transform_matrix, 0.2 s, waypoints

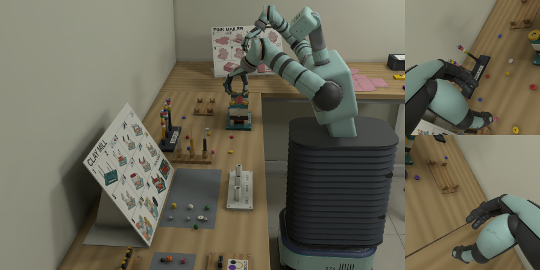R 398 -359 226, 1 0 -100, 91 42 1, 40, tips 13 13 105, 20 66 106, 5 65 105. L 453 300 234, 0 1 -100, -91 42 1, 42, tips 12 -12 104, 20 -67 105, 5 -67 105. Base. Camera 417 1828 783, 10 -90 -43, -99 -10 -2
right matrix: -0.419 0.908 0.007 0.398 0.908 0.419 -0.003 -0.359 -0.005 0.005 -1.000 0.226; gripper: 0.040; thumb: 0.013 0.013 0.105; index: 0.020 0.066 0.106; middle: 0.005 0.065 0.105
left matrix: -0.425 -0.905 -0.002 0.453 -0.905 0.425 0.008 0.300 -0.006 0.005 -1.000 0.234; gripper: 0.042; thumb: 0.012 -0.012 0.104; index: 0.020 -0.067 0.105; middle: 0.005 -0.067 0.105
base: 0.000 0.000 0.000

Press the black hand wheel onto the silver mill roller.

right matrix: -0.419 0.908 0.008 0.398 0.908 0.419 -0.003 -0.359 -0.006 0.006 -1.000 0.226
left matrix: -0.397 -0.918 -0.002 0.451 -0.918 0.397 0.005 0.246 -0.004 0.003 -1.000 0.235; thumb: 0.013 -0.013 0.104; index: 0.020 -0.066 0.105; middle: 0.005 -0.066 0.105
